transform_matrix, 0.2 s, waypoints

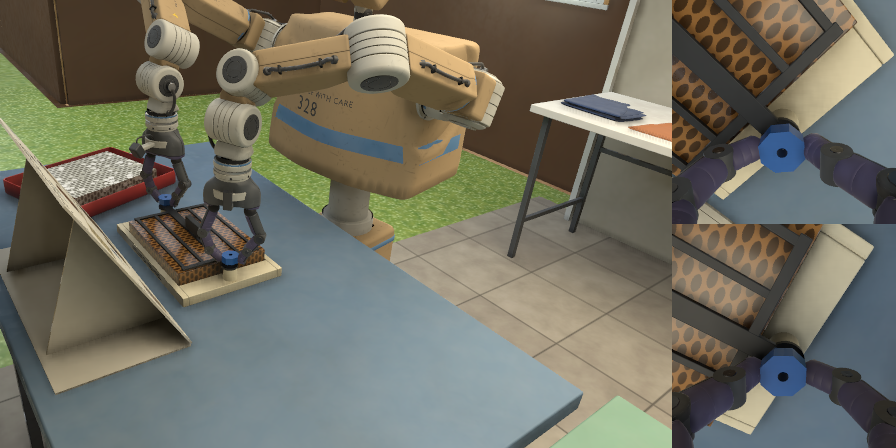R 402 -161 63, 0 0 -100, 29 -96 0, 22, tips 0 -20 146, 0 18 146. L 449 100 64, 1 0 -100, -62 79 -1, 22, tips 0 18 145, 0 -20 146. Base. Camera 999 759 570, -70 -56 -45, -66 75 9
right matrix: 0.957 0.292 -0.004 0.402 0.292 -0.957 0.003 -0.161 -0.003 -0.004 -1.000 0.063; gripper: 0.022; thumb: 0.000 -0.020 0.146; index: 0.000 0.018 0.146
left matrix: -0.786 -0.619 0.005 0.449 -0.619 0.786 -0.002 0.100 -0.003 -0.005 -1.000 0.064; gripper: 0.022; thumb: 0.000 0.018 0.145; index: 0.000 -0.020 0.146
base: 0.000 0.000 0.000

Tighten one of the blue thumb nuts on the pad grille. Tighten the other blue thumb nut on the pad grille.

right matrix: 0.969 -0.246 0.001 0.402 -0.246 -0.969 0.001 -0.161 0.001 -0.001 -1.000 0.063; gripper: 0.007; thumb: 0.000 -0.004 0.140; index: 0.000 -0.004 0.136
left matrix: -0.991 -0.132 0.001 0.449 -0.132 0.991 -0.004 0.100 0.000 -0.004 -1.000 0.064; gripper: 0.007; thumb: 0.000 0.004 0.139; index: 0.000 0.004 0.136
